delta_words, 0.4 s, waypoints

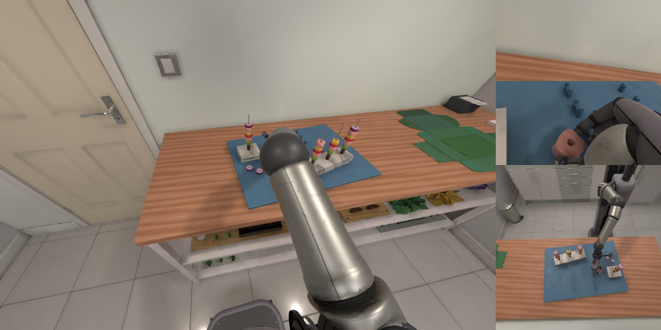R 112 508 600, -43 87 26, 51 0 86, 14, tips 13 19 104, 13 55 105, 6 37 62, -8 34 55. Base. Camera 546, 0 72 70, 100 0 0

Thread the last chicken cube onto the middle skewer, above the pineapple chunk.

R right 40 up 90 near 10 tipaway 0 close 14t501516496i503486496m500500495r500500497 B499500500
